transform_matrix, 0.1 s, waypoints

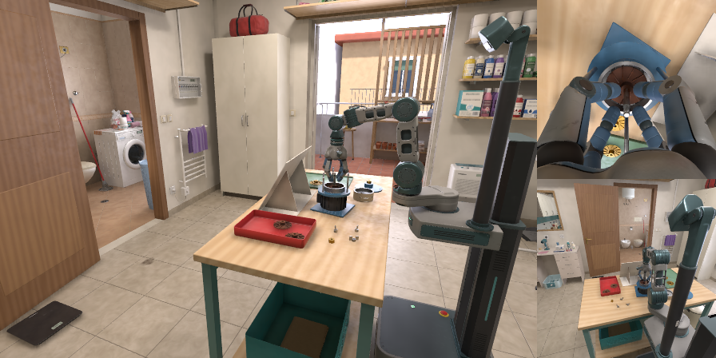R 520 35 165, 0 0 -100, 89 -45 0, 32, tips 0 -25 158, 27 0 157, 0 26 157, -27 0 157. Base. Camera 291 1434 585, 36 -88 -29, -93 -38 -1
matrix: 0.448 0.894 -0.002 0.520 0.894 -0.448 0.001 0.035 0.000 -0.002 -1.000 0.165; gripper: 0.032; thumb: 0.000 -0.025 0.158; index: 0.027 0.000 0.157; middle: 0.000 0.026 0.157; ring: -0.027 0.000 0.157
base: 0.000 0.000 0.000

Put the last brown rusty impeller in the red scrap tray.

matrix: 0.454 0.891 0.001 0.520 0.891 -0.454 -0.001 0.035 -0.001 0.001 -1.000 0.151; gripper: 0.031; thumb: 0.000 -0.025 0.157; index: 0.025 0.000 0.158; middle: 0.000 0.025 0.158; ring: -0.025 0.000 0.157
